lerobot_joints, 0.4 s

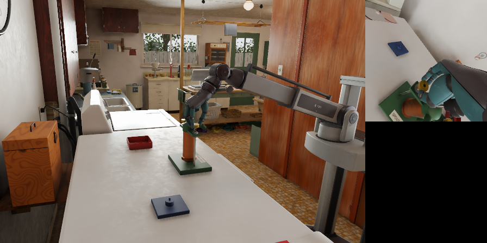R joints -11 106 256 4 -71 -14, 814 172 1145, 3 -8 -100, 92 39 -1, 23, tips 15 30 122, 24 68 123, 6 67 122, -8 28 64, -17 31 56. Torso joints 618. Base. Camera 1054 1158 1414, -18 -95 -25, -98 18 2
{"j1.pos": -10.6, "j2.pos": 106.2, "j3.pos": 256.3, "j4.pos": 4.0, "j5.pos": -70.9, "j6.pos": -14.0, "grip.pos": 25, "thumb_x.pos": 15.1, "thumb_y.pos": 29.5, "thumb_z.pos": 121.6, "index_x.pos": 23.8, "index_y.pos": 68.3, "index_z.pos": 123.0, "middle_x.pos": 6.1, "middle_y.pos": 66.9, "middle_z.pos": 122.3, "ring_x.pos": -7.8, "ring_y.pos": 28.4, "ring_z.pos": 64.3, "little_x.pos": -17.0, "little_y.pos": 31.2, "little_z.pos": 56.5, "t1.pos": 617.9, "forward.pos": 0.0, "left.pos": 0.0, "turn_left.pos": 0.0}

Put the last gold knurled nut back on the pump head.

{"j1.pos": -10.6, "j2.pos": 105.0, "j3.pos": 252.3, "j4.pos": 4.1, "j5.pos": -69.7, "j6.pos": -14.1, "grip.pos": 9, "thumb_x.pos": 16.2, "thumb_y.pos": 39.7, "thumb_z.pos": 119.0, "index_x.pos": 23.4, "index_y.pos": 62.3, "index_z.pos": 121.8, "middle_x.pos": 5.9, "middle_y.pos": 62.6, "middle_z.pos": 121.1, "ring_x.pos": -7.9, "ring_y.pos": 28.4, "ring_z.pos": 63.0, "little_x.pos": -16.6, "little_y.pos": 31.2, "little_z.pos": 57.1, "t1.pos": 617.9, "forward.pos": 0.0, "left.pos": 0.0, "turn_left.pos": 0.0}
